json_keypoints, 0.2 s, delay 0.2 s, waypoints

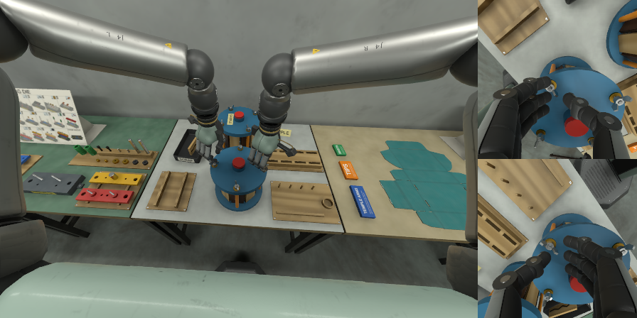R 484 -63 234, 0 -1 -100, -79 61 -1, 17, tips 0 -18 145, 23 17 146, 0 17 147, -23 17 146. L 514 118 231, 0 -1 -100, 78 -62 0, 15, tips 0 17 144, 23 -18 147, 0 -16 146, -23 -18 146. Base. Camera 131 5 680, 63 3 -78, 5 -100 0
{"right": {"points": [484.0, -62.4, 353.5, 498.9, -75.0, 233.7, 469.4, -52.0, 233.4], "thumb": [0.0, -18.4, 144.8], "index": [23.0, 17.4, 146.4], "middle": [0.0, 16.6, 146.7], "ring": [-23.0, 17.4, 146.3]}, "left": {"points": [514.5, 118.4, 350.7, 528.0, 106.8, 230.7, 500.6, 128.6, 230.6], "thumb": [0.0, 17.0, 143.9], "index": [23.0, -17.8, 147.1], "middle": [0.0, -15.8, 145.8], "ring": [-23.0, -17.8, 146.4]}, "base": [0.0, 0.0, 0.000]}

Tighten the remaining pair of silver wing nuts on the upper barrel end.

{"right": {"points": [409.2, 27.8, 355.5, 409.8, 7.3, 235.7, 408.4, 45.8, 235.3], "thumb": [0.0, -19.1, 145.0], "index": [23.0, 17.2, 146.3], "middle": [0.0, 17.4, 146.9], "ring": [-23.0, 17.2, 146.3]}, "left": {"points": [595.3, 37.7, 350.7, 595.5, 18.9, 230.6, 594.2, 57.0, 230.7], "thumb": [0.0, 18.4, 144.3], "index": [23.0, -16.8, 146.2], "middle": [0.0, -16.6, 146.0], "ring": [-23.0, -17.9, 146.3]}, "base": [0.1, 0.1, 0.000]}
